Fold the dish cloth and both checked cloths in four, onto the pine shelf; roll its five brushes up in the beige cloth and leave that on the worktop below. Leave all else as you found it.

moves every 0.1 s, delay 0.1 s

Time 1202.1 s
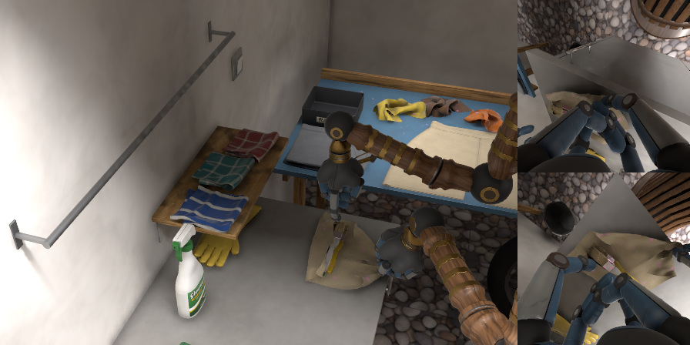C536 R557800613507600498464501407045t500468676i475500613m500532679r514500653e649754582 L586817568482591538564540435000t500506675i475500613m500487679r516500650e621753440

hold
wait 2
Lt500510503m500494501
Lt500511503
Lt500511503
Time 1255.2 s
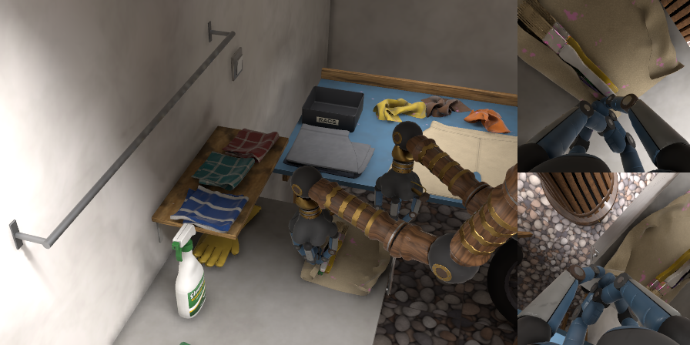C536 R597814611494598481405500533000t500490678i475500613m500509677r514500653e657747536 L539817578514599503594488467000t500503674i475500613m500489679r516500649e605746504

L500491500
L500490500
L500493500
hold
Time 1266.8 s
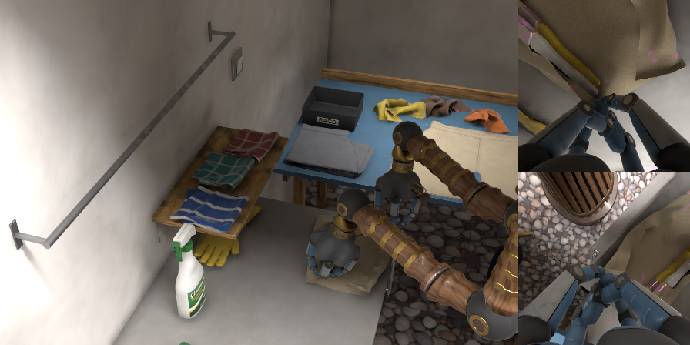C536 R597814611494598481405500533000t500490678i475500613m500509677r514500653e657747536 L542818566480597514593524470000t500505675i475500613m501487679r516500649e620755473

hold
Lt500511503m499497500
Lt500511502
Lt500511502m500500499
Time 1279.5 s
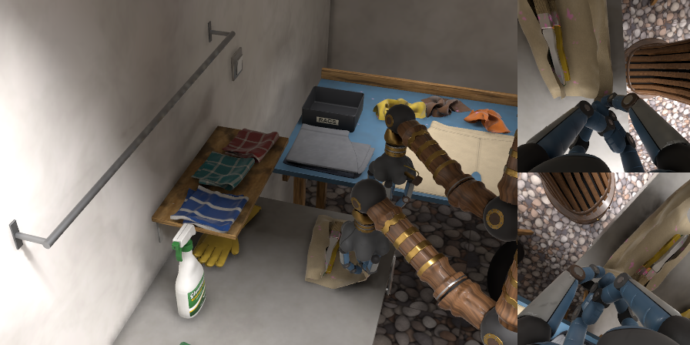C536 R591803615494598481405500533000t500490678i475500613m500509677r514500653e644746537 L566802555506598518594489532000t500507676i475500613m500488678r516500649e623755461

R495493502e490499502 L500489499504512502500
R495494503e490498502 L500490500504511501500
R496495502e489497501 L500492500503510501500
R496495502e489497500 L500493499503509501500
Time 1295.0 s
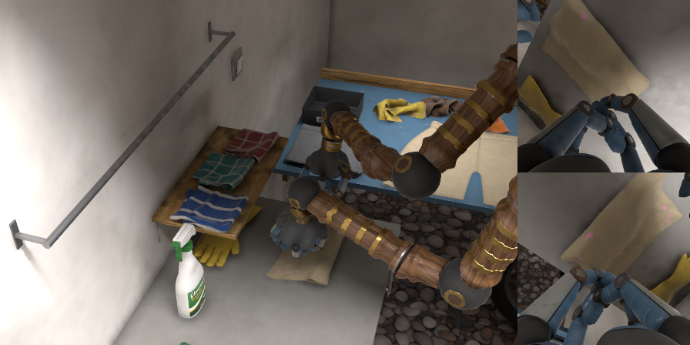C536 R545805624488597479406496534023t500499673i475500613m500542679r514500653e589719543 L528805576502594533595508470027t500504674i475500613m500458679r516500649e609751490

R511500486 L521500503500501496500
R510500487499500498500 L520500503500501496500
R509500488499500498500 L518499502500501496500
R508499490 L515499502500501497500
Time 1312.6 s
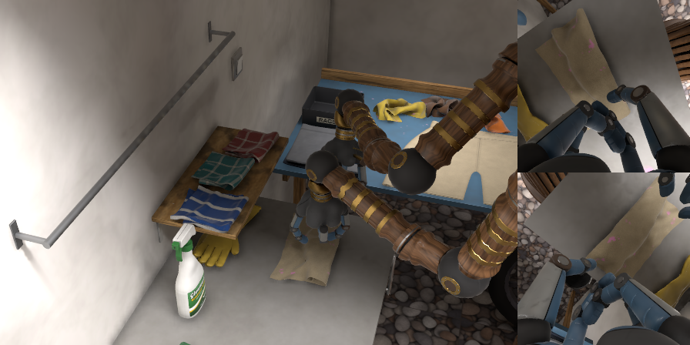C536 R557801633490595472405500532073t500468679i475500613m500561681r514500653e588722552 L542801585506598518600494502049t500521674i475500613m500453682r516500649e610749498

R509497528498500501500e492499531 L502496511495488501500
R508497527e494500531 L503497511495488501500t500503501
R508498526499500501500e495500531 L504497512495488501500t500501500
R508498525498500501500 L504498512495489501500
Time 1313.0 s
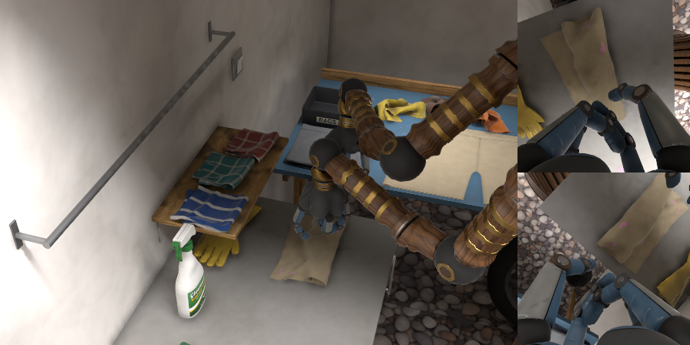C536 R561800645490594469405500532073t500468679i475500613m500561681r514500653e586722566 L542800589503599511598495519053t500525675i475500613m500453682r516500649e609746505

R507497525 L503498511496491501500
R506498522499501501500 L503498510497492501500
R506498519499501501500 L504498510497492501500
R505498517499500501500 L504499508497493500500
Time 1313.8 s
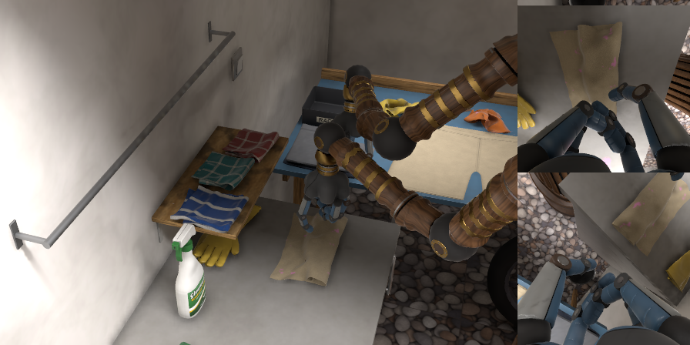C536 R566799664488593464405500532073t500468679i475500613m500561681r514500653e585722585 L545799599500600500590500544053t500526675i475500613m500453682r516500649e608741516

hold
hold
hold
Lt500506502i504500513m500495501r495500506
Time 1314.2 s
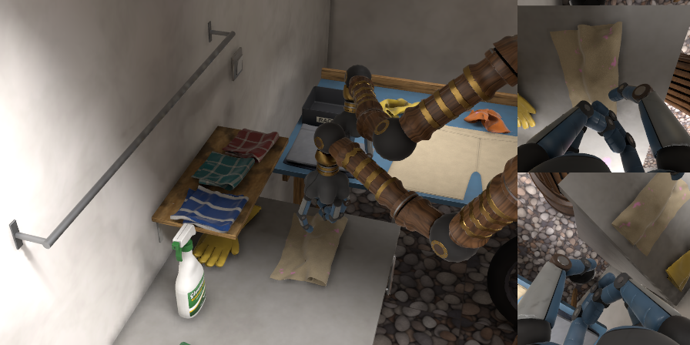C536 R566799664488593465405500532073t500468679i475500613m500561681r514500653e585722585 L545799598500600500590500544053t500526675i475500613m500453682r516500649e608741516

Lt500530510i541500557m500472503r454500531
Lt500567508i598500573m500448500r401500535
L501499498t500567504i621500557m500445496r390500521
Lt500551496m500461494r415500502
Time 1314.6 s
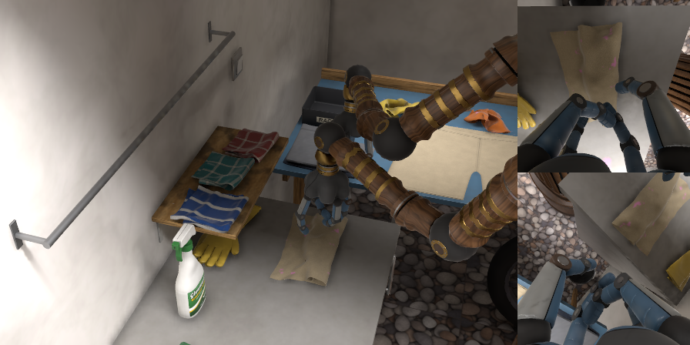C536 R566799664488593465405500532073t500468679i475500613m500561681r514500653e585722585 L545799599500600500590500544106t500555684i503500662m500430685r477500678e608741516

Lt500526494i551500497
Li527500493r482500494
Lt500506497
Lt500502499
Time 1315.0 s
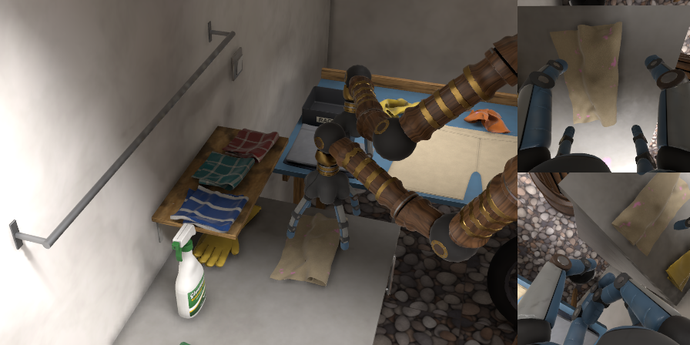C536 R566799664488593465405500532073t500468679i475500613m500561681r514500653e585722585 L545799599500600500590500544196t500608680i600500682m500391679r394500680e608741516

hold
hold
L501500499t500489500i495500500m500505500r506500500
L501501499t500487500i489500500m500511500r512500500
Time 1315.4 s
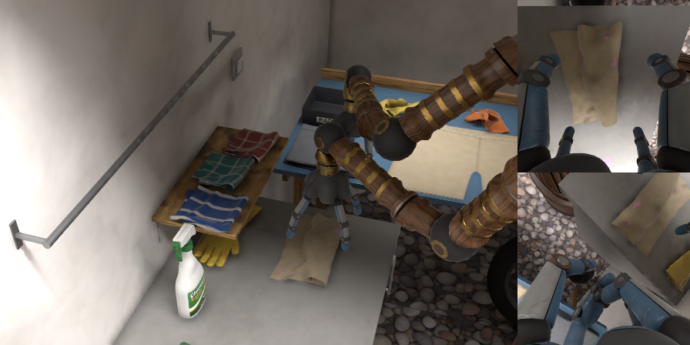C536 R566799664488593465405500532073t500468679i475500613m500561681r514500653e585722585 L545799599500600500590500544196t500610679i610500679m500391679r391500679e608741516

L500502499t500488500i489500500m500511500r512500500
L500503499t500493500i490500500m500510500r511500500
L501503500500499500500t500495500i489500500m500510500r512500500
L501503500t500496500i489500500m500511500r512500500
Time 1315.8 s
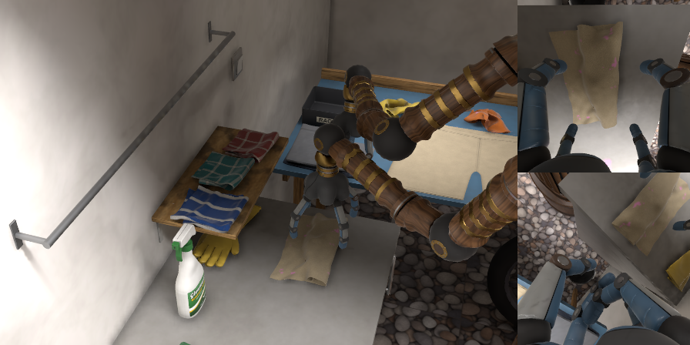C536 R566799664488593465405500532073t500468679i475500613m500561681r514500653e585722585 L545801599500600500590500544171t500595679i596500679m500404679r405500679e608741516

L501504500t500495500i489500500m500510500r511500500
L501504499t500493500i491500500m500509500r505500500
L500504499t500492500i496500500m500504500r504500500
L500505500i501500500m500499500r501500500
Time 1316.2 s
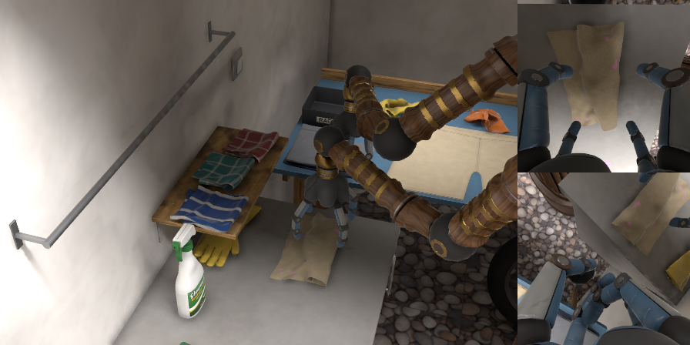C536 R566799664488593465405500532073t500468679i475500613m500561681r514500653e585722585 L545803599500600500589500545155t500590679i585500679m500415679r416500679e608741516

L501505500500499500500t500501500i495500500m500505500r507500500
L501505500t500502500i499500500m500501500r501500500
L501505500t500499500i501500500m500499500
L500505500t500494500i496500500m500504500r503500500
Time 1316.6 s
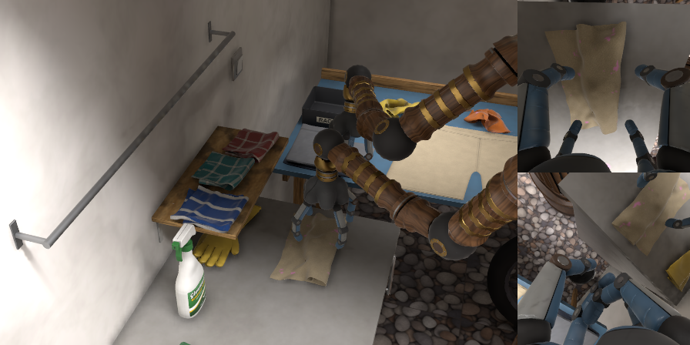C536 R566799664488593465405500532073t500468679i475500613m500561681r514500653e585722585 L545805600500600500589500546148t500586679i581500679m500419679r421500679e608741516

L500505500t500496500i500500499m500500499r499500500
L501505500500499501500t500497500i497500500m500503500r503500500
L501505500t500500499i502500500m500499500r497500500
L501504500t500500499i501500500
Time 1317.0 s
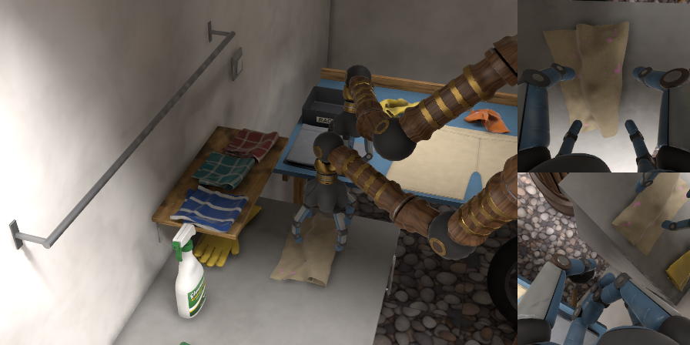C536 R566799664488593465405500532073t500468679i475500613m500561681r514500653e585722585 L545808601500600499589500546143t500582679i580500679m500419679r421500679e608741517

L500504500t500501500
L500504499
L501504499t500500501
L501504499501499500500
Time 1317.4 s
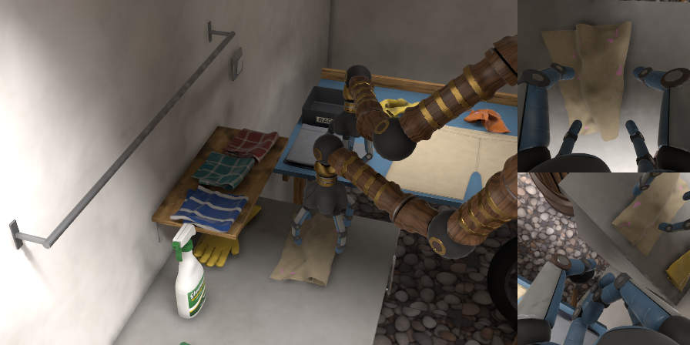C536 R566799664488593465405500532073t500468679i475500613m500561681r514500653e585722585 L544811601500600500589501546144t500582679i581500679m500419679r418500679e607740517

L501503500
L501502499
L500502499500500500500
L500502499
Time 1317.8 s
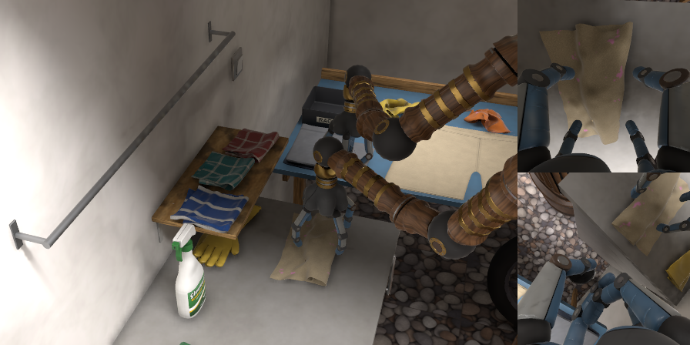C536 R566799664488593465405500532073t500468679i475500613m500561681r514500653e585722585 L545812601500600500588500547143t500582679i581500679m500419679r418500679e607741517

hold
hold
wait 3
L501505499
L501510499
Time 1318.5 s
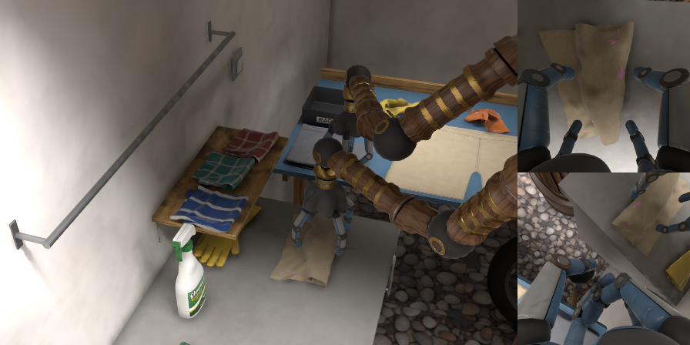C536 R566799664488593465405500532073t500468679i475500613m500561681r514500653e585722585 L544813601500600500588500547143t500582679i581500679m500419679r418500679e607740517

L501511499500500501500
L501511499
L501511498501500501500
L501510498
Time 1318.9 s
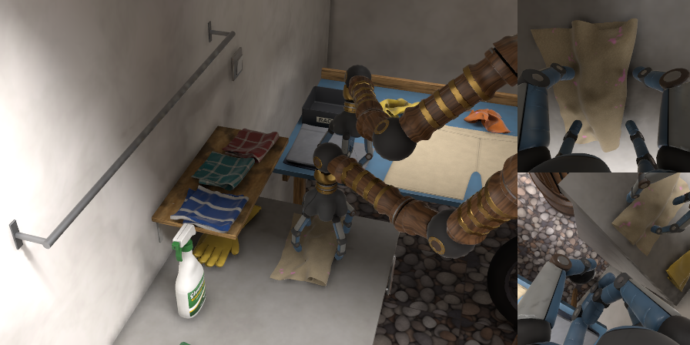C536 R566799664488593465405500532073t500468679i475500613m500561681r514500653e585722585 L545818602499600499588501547143t500582679i581500679m500419679r418500679e607740517

L501506498
hold
hold
hold
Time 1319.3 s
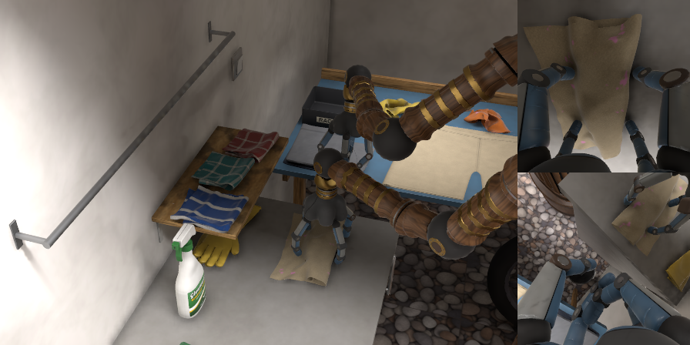C536 R566799664488593465405500532073t500468679i475500613m500561681r514500653e585722585 L544821601499600500588501547143t500582679i581500679m500419679r418500679e607741517

hold
Lt500497500i497500500m500502500r503500500
Lt500492500i492500500m500508500r508500500
Lt500488500i488500500m500511500r512500500
Li488500500m500511500r512500500
Lt500494500i488500500m500512500r512500500
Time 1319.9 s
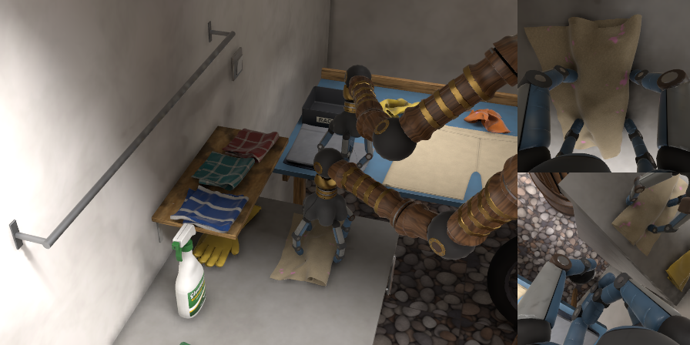C536 R566799664488593465405500532073t500468679i475500613m500561681r514500653e585722585 L544821602499600500588501547126t500573679i573500679m500427679r427500679e607741517

Lt500493500i488500500m500512500r512500500
Lt500489500i488500500m500512500r512500500
Lt500488500i488501500m500512500r512500500
Lt500501500i500501500m499513500r512499500
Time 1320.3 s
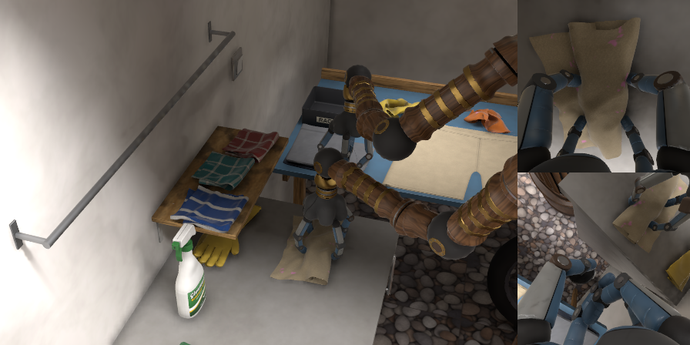C536 R566799664488593465405500532073t500468679i475500613m500561681r514500653e585722585 L544821602499600501588501547111t500567680i564499679m501437679r437501679e607741517

Lt500498499i499503499m498504499r501499499
Lt500492498i490503498m498508498r508498498
Lt500485497i482502496m497514495r515497496
Lt500482497i477503495m497520495r520497495
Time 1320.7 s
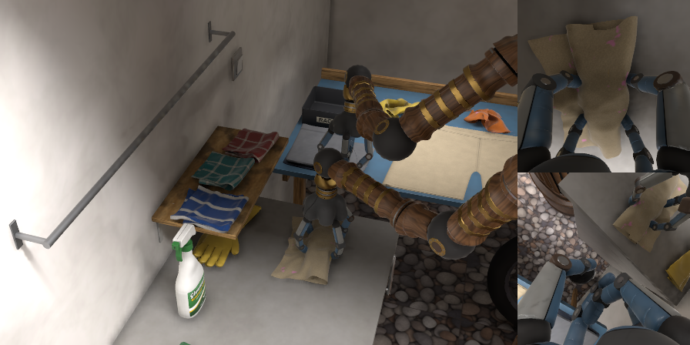C536 R566799664488593465405500532073t500468679i475500613m500561681r514500653e585722585 L544821601499600500588501547105t500566679i563497679m503441679r441502679e607741517

hold
hold
Lr518496496
hold
hold
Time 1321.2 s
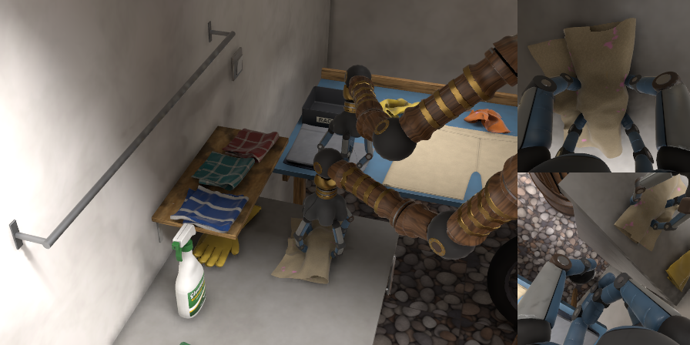C536 R566799664488593465405500532073t500468679i475500613m500561681r514500653e585722585 L544821601499600500588501547100t500562679i560494678m504443679r444505678e607741517

hold
hold
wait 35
L501498499
L501497499
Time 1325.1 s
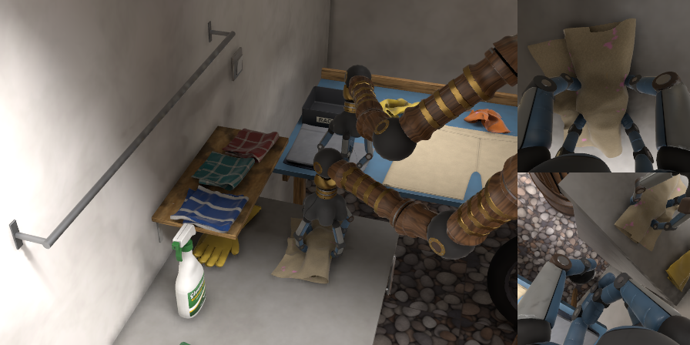C536 R566799664488593465405500532073t500468679i475500613m500561681r514500653e585722585 L544821602499600500588501547100t500562679i560493678m505443679r445505678e607741517

L501495499
L501494498
L502494498
L502494498t500485497i480507496m495519495r516494496
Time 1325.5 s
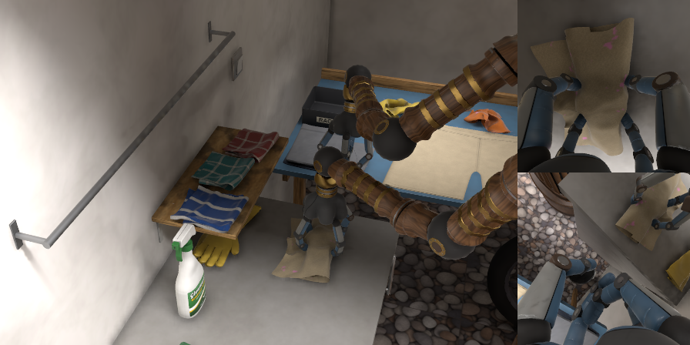C536 R566799664488593465405500532073t500468679i475500613m500561681r514500653e585722585 L545820602499600500588501547099t500562679i560493678m505444679r446506678e607741517

L502495498
L501495499t500486497i481508496m495515496r515494496
L501498498i487507497m496512497r510495498
L502499497t500491499i488505498m498510499r507498500
